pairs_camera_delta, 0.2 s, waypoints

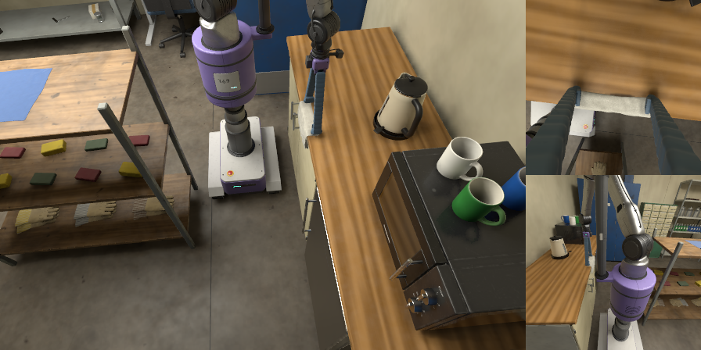R 221 -268 1391, 4 56 83, 8 82 -56, 170. Camera 1933, -5 -56 -83

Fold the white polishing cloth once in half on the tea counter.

position x=+32 y=-1 z=+3 rotation rx=+0.3 ry=+0.0 rz=-0.1 grip=-1
